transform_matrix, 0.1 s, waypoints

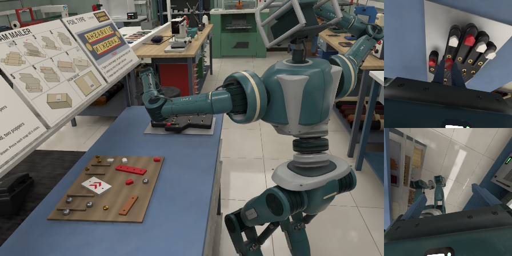R 312 -310 321, 0 0 -100, 0 -100 0, 110. L 515 334 68, -18 -25 -95, 83 -56 -1, 16. Base. Camera -787 800 646, 82 -38 -43, -44 -90 -5
right matrix: 1.000 -0.001 0.000 0.312 -0.001 -1.000 0.002 -0.310 0.000 -0.002 -1.000 0.321; gripper: 0.110
left matrix: 0.534 0.825 -0.184 0.515 0.788 -0.564 -0.247 0.334 -0.308 -0.013 -0.951 0.068; gripper: 0.016
base: 0.000 0.000 0.000

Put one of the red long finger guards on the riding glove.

right matrix: 1.000 -0.001 0.000 0.312 -0.001 -1.000 0.002 -0.310 0.000 -0.002 -1.000 0.322
left matrix: 0.546 0.817 -0.185 0.516 0.780 -0.576 -0.244 0.335 -0.306 -0.011 -0.952 0.064; gripper: 0.008
